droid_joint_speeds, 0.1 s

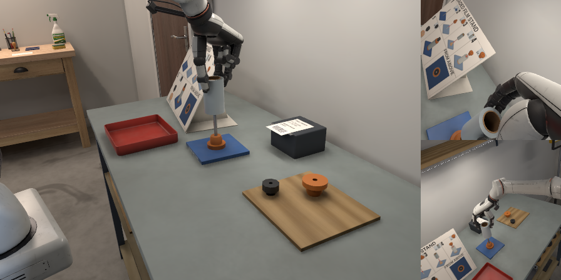R joints 11 7 94 7 57 -54, 661 -29 1034, -1 1 -100, 95 30 -1, 51, tips 22 30 176, 34 103 178, 9 103 177, -14 61 79, -31 59 72. Torso joints 396. Base. Camera 88 -764 1271, 55 73 -41, 78 -62 -6

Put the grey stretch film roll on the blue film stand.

[0.00, 0.06, 0.36, 0.31, -0.46, -0.11, 0.74, 0.000, 0.000, 0.000, 0.000, 0.000, 0.000, 0.000, 0.000, 0.000, 0.000, 0.000, 0.000, 0.000, 0.000, 0.000, 0.000, 0.000, 0.000, 0.00]
